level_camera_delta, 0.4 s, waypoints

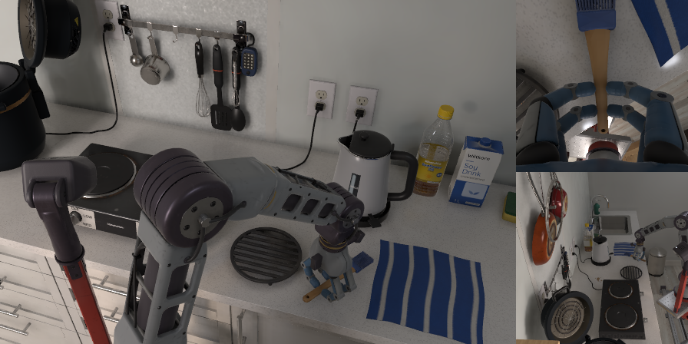R 161 891 672, 1 100 -1, 59 -1 -81, 12, tips 18 -15 130, 18 13 130, -18 14 130, -18 -14 130. Base. Camera 925, 0 63 77, 100 -1 0

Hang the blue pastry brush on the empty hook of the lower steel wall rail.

R500500500500500500488t500503498i500494497m500493497r500507497 B500500550
